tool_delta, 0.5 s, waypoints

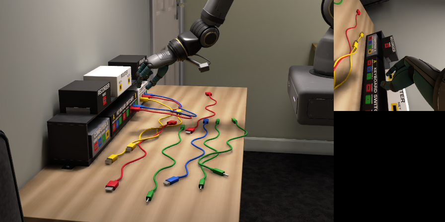R -65 274 1214, -49 85 19, -73 -29 -62, 8, tips 13 24 104, 13 54 105, 5 36 62. Base. Camera 1165, 0 28 96, 100 1 0

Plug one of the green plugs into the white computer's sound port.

R514491494507495571501t500500500i500500500m500500500 B500500500
